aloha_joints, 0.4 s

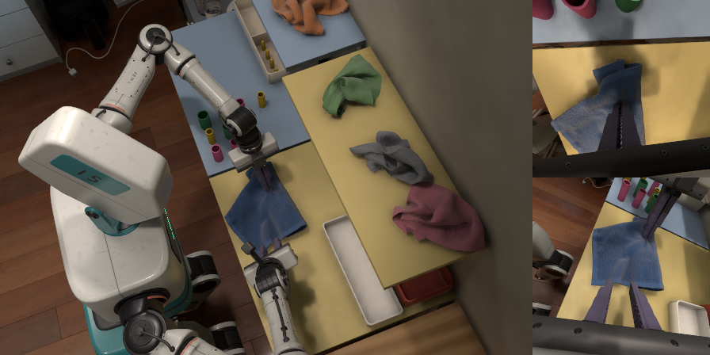R joints 98 49 -124 131 61 -26 -4, 358 -35 61, 17 63 -76, 96 6 27, 33. L joints 97 52 -114 117 -92 55 -21, 416 154 38, 8 -27 -96, 99 11 6, 3. Torso joints 302. Base. Camera 267 -600 1515, 9 46 -88, 93 -35 -9
[1.692, 0.900, -1.992, 2.035, -1.601, 0.962, -0.363, 0.03, 1.718, 0.854, -2.170, 2.290, 1.066, -0.454, -0.078, 0.26, 0.302, 0.000, 0.000, 0.000]

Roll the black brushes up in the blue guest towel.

[1.691, 0.899, -1.993, 2.033, -1.599, 0.963, -0.365, 0.00, 1.852, 0.695, -2.106, 2.087, 1.747, -0.564, -0.453, 0.51, 0.300, 0.000, 0.000, 0.000]
